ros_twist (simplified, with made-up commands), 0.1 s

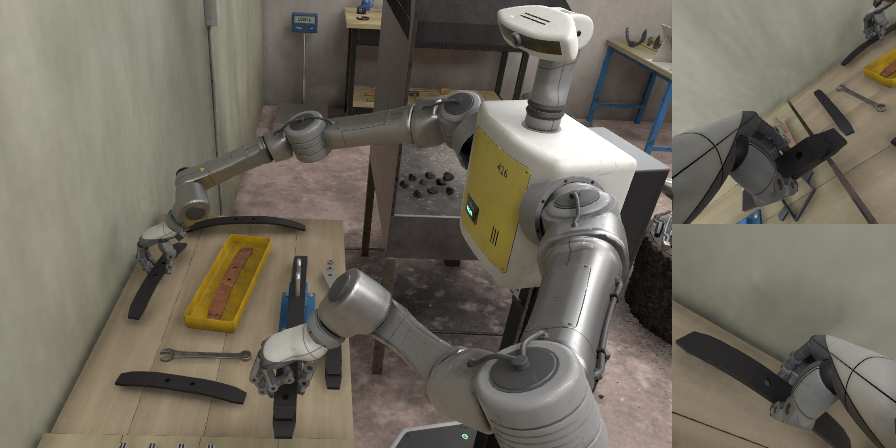R 816 -404 54, 0 0 -100, 95 -30 0, 31, tips 14 25 134, 24 72 135, 6 73 135, -12 72 131. L 546 192 213, 0 0 -100, -98 18 0, 31, tips 14 -25 134, 25 -72 135, 6 -72 135, -11 -46 60. Base. Camera 623 850 939, -19 -83 -52, -98 19 5

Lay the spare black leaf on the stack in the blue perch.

right_twist: {linear: {x: -0.066, y: 0.041, z: 0.133}, angular: {x: -0.07, y: -0.03, z: 0.08}}
right_gripper: {position: 0.016}
right_thumb: {thumb_x: -0.010, thumb_y: 0.008, thumb_z: 0.001}
right_index: {index_x: 0.000, index_y: 0.000, index_z: 0.000}
right_middle: {middle_x: 0.000, middle_y: 0.000, middle_z: 0.000}
right_ring: {ring_x: 0.000, ring_y: 0.000, ring_z: 0.000}
left_twist: {linear: {x: -0.004, y: 0.000, z: 0.002}, angular: {x: 0.00, y: 0.00, z: 0.00}}
left_gripper: {position: 0.016}
left_thumb: {thumb_x: 0.000, thumb_y: 0.000, thumb_z: 0.000}
left_index: {index_x: 0.000, index_y: 0.000, index_z: 0.000}
left_middle: {middle_x: 0.000, middle_y: 0.000, middle_z: 0.000}
left_ring: {ring_x: 0.000, ring_y: 0.000, ring_z: 0.000}
cmd_vel: {linear: {x: 0.000, y: 0.000}, angular: {z: 0.00}}
